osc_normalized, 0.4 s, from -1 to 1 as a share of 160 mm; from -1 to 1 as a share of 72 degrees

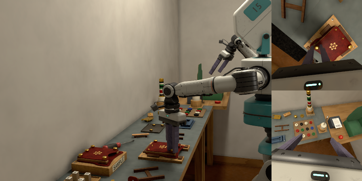R 462 -330 1132, 57 -3 -82, -6 -100 0, 128. L 286 558 885, 0 0 -100, 94 -33 0, 27. Base. Camera -331 1575 1338, 61 -77 -16, -79 -62 -4

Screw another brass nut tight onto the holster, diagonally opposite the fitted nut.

[0.000, 0.000, 0.000, 0.000, 0.000, 0.000, -1.00, -0.002, -0.001, 0.000, -0.001, -0.001, 0.664, 0.58, 0.000, 0.000, 0.000]
